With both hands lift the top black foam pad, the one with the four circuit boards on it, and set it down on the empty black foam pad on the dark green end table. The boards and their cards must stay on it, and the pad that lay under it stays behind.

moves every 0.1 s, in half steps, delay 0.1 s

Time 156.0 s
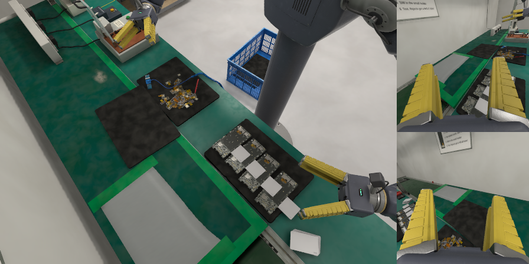C562 R431639418477507403406526524110e477628555 L554650287403507524524502597110e676659329

hold
R509506502499504502500 L505504503503498503500
R521514506496508507500 L515508508507496510500
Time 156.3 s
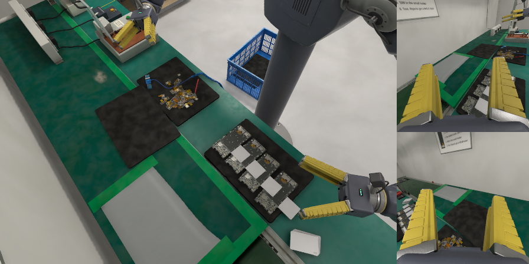C562 R431639418477507403406525524110e477628555 L554650287403507524524502597110e676659329

R541528511491514511500 L527514513514494519500
R560542513487522512500 L537518518520490523500
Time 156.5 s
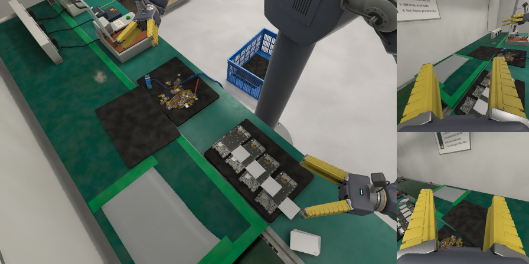C562 R434641419473504404406523527110e479630556 L556651288402501522522500598110e676662333

R574548515485524511500 L544524520523488527500
R578548516484524509500 L546526522525488526500
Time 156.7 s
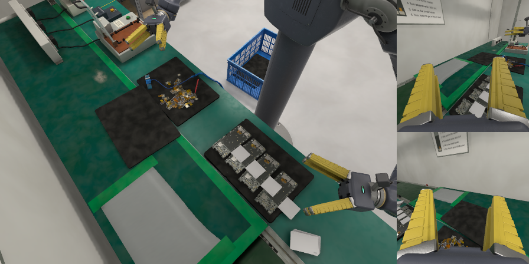C562 R441646420465498406408520534110e486637557 L561653290402491518518494598110e675667342

R580550516486522502500 L548526521525486522500
R579550514486518496500 L549528523529486519500
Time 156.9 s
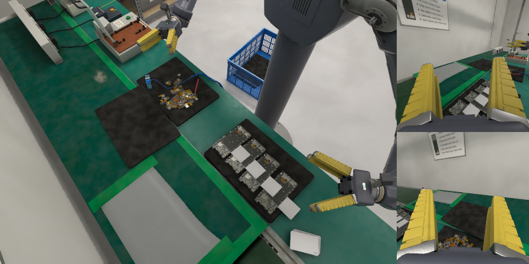C562 R449651422457492410411520540110e498648557 L566656293403481512514487598110e674672353

R581552513487514491500 L551530522531484518500
R583552511490512486500 L548530521530482516500
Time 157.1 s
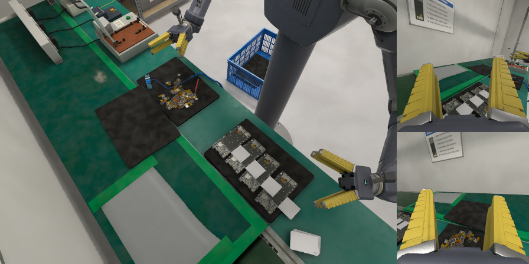C562 R458656424452489413414524545110e513657556 L571659295404474504510477597110e673675364

R584550508490510482500e638544481 L549530523531482512500
R582550509491508478500e627528485 L549530523530482510500
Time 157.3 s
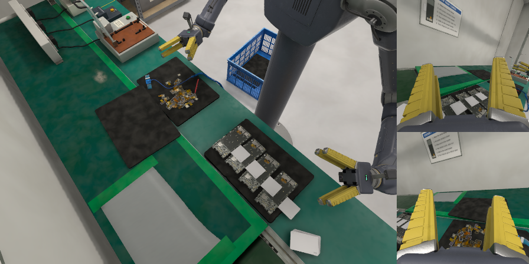C562 R466662425447489416417530548110e529665554 L576662297405469494505467594110e672676375

R583550504494506473500e608510492 L548532521531482507500
R580550503495504470500e582496500 L544532520531480505500
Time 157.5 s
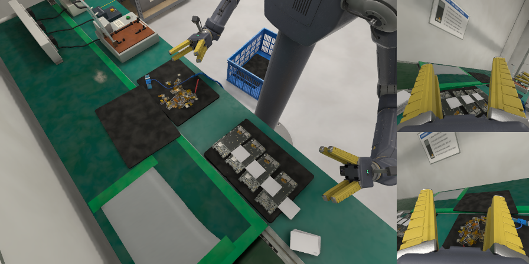C562 R475667426444491418422539549110e543668552 L581665300407467484500456590110e672676385

R578548502496502468500 L543534518530480501500
R575548500498502467500 L543534518530478501500
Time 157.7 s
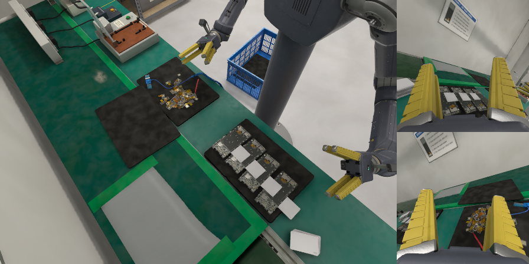C562 R484672426442496419427548549110e552668552 L586669302409468473494446584110e672675394

R570544498500500466500 L541532517530478501500
R566542497502500466500 L541534517531478499500
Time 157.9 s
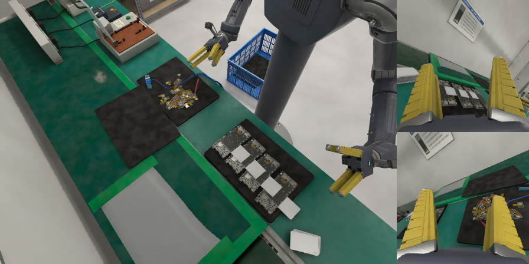C562 R492677426441503419434557550110e557666553 L591672304412471463488437577110e671673403

R561540494502498466500 L539534518530480497500
R558540493504498465500 L536534516530478497500
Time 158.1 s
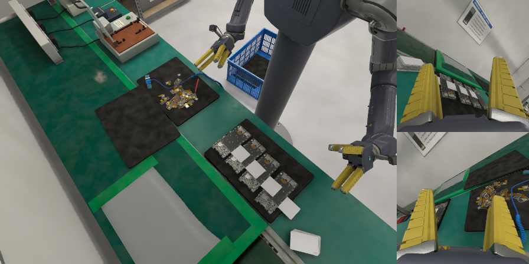C562 R498681426442511419442564550110e558665555 L595676305415477453482429568110e671671411

R554538492505498467500 L534536515530478497500
R552536493505498467500 L532536515530478497500
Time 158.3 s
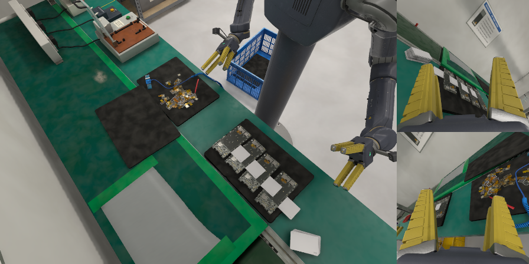C562 R504686425444519419450570551110e557664556 L599679307419483444476422558110e671668418

R551534489507498467500 L531536514528478496500
R548534487507500467500 L529536512530478495500
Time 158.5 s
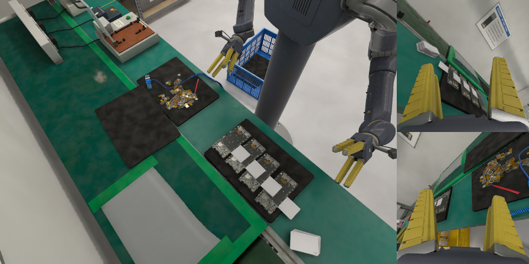C562 R510689424447527419459575552110e555664556 L602683309423491437471417547110e671665424

R545534484507500467500 L526538511530478495500
R545534484509498466500 L524540511530478495500
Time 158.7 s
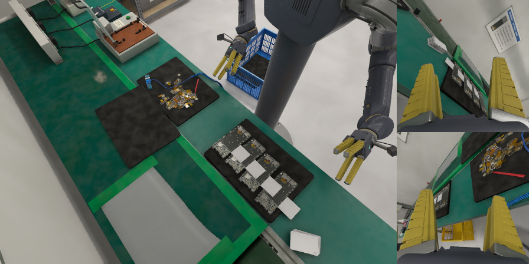C562 R516694422452537420470579554110e553665555 L606688310430501429465412532110e671660431

R540534482509498466500 L522542510530478495500
R540532480511500467500 L519544509530480497500
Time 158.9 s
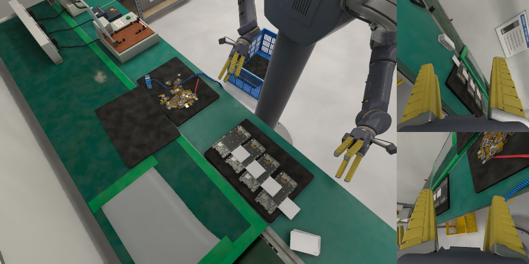C562 R520697421456543421478580556110e551666554 L607692311434508425462410523110e672659432

R539534476511502467500 L517546507532480496500
R538534474511502467500 L512550507534482496500
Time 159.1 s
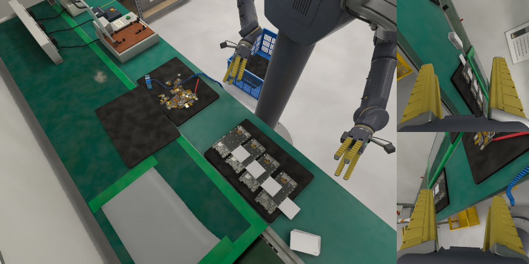C562 R524700419461551423487580559110e549669551 L610696312440517422461409510110e674656433

R535536471513502467500 L508552506533484498500
R533536465515502468500 L503554503535488500500
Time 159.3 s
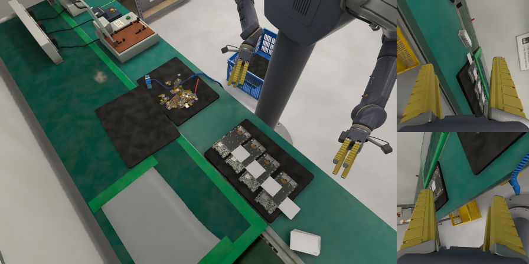C562 R528704416466558426497578562110e549672547 L611702313445528421459409496110e680653430

R527538458516506470500 L496558501535492500500
R525540451517508472500 L491560498538496501500
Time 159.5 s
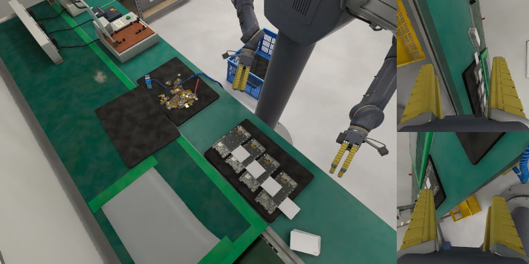C562 R531708412472565430507574566110e548677541 L611707313448537423460410483110e686650424

R519538446515510474500 L487556498534500502500
R511534447515512481500 L484548496530504503500
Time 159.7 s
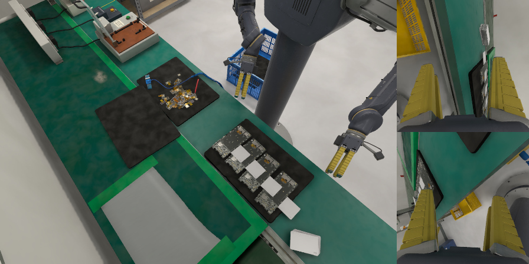C562 R534712406477572434516569570110e549682533 L609714313449547428462412471110e693648413

R504528453513512488500 L484536496524506503500
R499522463508510493500 L486526496518506503500
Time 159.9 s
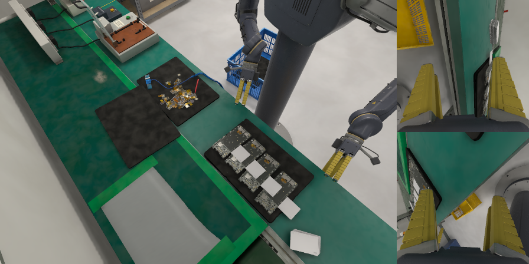C562 R535716401478576439524565573110e551686523 L608718312447553433462415463110e697648403

R499512477505506496500 L491514497511504503500
R500504492 L496506499504502501500
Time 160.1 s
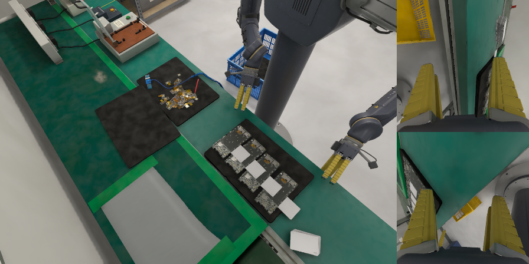C562 R535718397478578442528562573110e553689517 L606721312445556437463417459110e700647395

hold
R498500501
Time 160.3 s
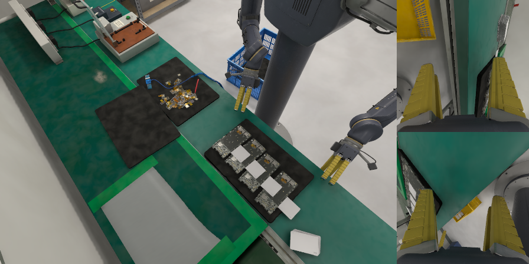C562 R535718397478579443528561574110e554690515 L606721312445556438463417458110e700646393

hold
R496508495 L494506495
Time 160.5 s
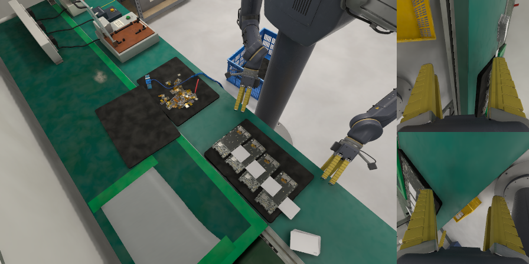C562 R535718396478579443528561574110e554690515 L606721312445556438463417458110e700646393

R493516490 L487516491
R487526485 L481526487
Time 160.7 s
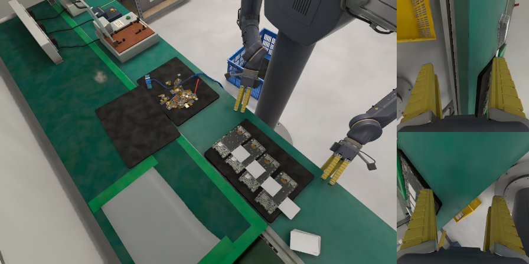C562 R534719395478579443528562574110e553690514 L605723311445556438463417458110e699648392

R487530483 L479530487
R489530485 L482530489
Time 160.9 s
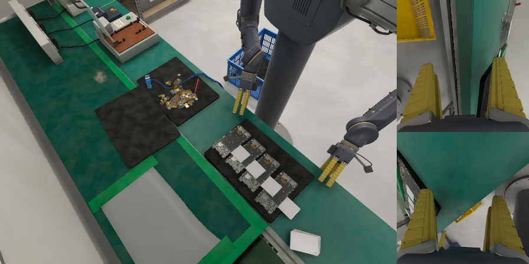C562 R533722394478579443528562574110e553690513 L603725310445556438463417458110e698650391

R492526488 L489526493
R496522493 L494520495
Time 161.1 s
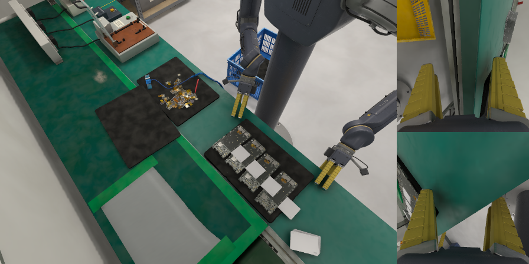C562 R532726392478579443528562574110e552691512 L601729309445556438463417458110e695654390

R497516497 L498516499
R498514499 L498514499
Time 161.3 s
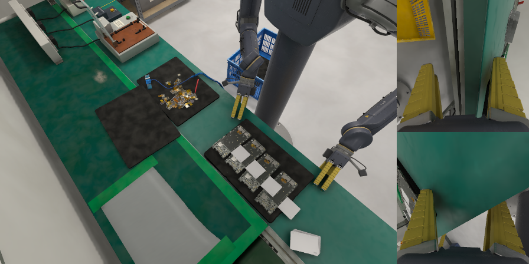C562 R531726392478578442528563573110e552691512 L601729309444555438463417459110e695655390

L498514499
hold
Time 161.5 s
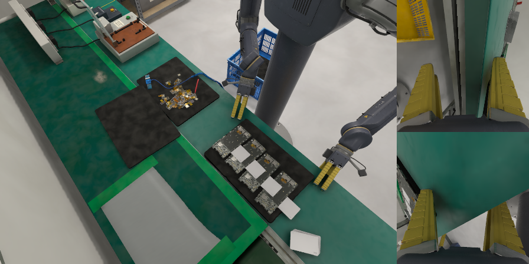C562 R531726392477577441527564572110e552691512 L601730309444554437464416460110e694655392

hold
R503500495 L495502504
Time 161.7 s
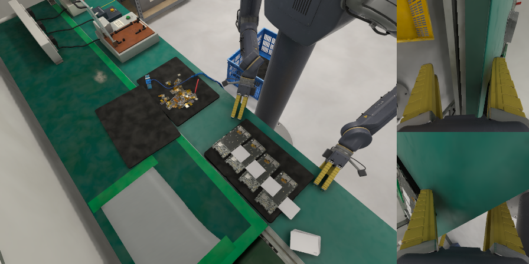C562 R531726392477577440527564572110e552691513 L601730309444554437464416460110e693656392

R508490491 L492492509
R511490486 L488490514
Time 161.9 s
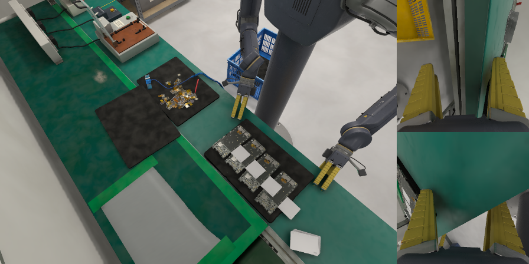C562 R532726392478578441527563573110e552691512 L601729309444555437464416459110e694656392

R511492488 L489492514
R508494493 L493494512
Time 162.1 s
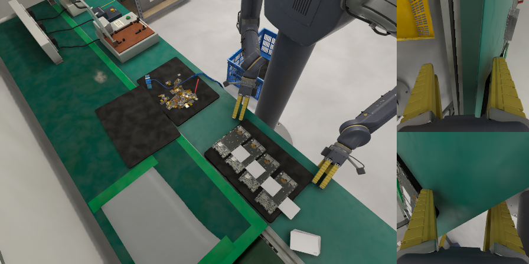C562 R533725390478578442528562573110e553691510 L599728310445556438463417458110e694655391

R508492500 L496492514
R510492512 L497492524
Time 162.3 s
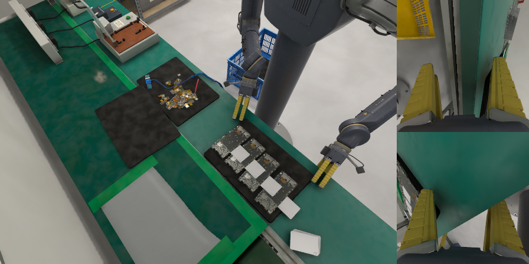C562 R533724390478579442529562573110e554692509 L599728311445556438463417458110e694655391

R512496526 L500496535
R514498540 L502498549
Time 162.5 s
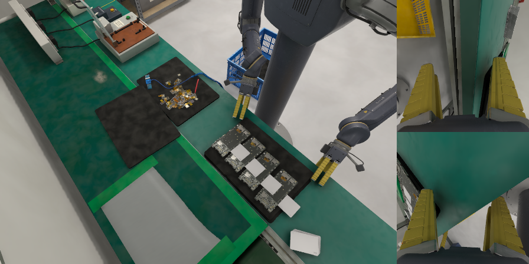C562 R534724393478579443529562573110e555691512 L599727315445556438463417457110e695653394

R513500550 L503500558
R512500555 L502500562
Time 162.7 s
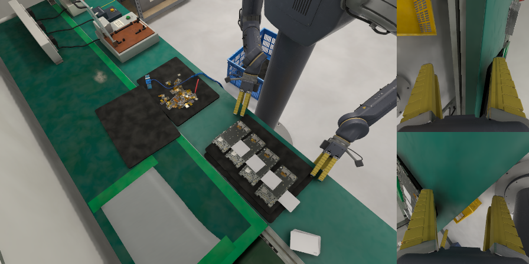C562 R535724396478579443529562573109e555690514 L600727318445556438463417457110e695653397

R510500555 L502500562
R510500553 L500500563
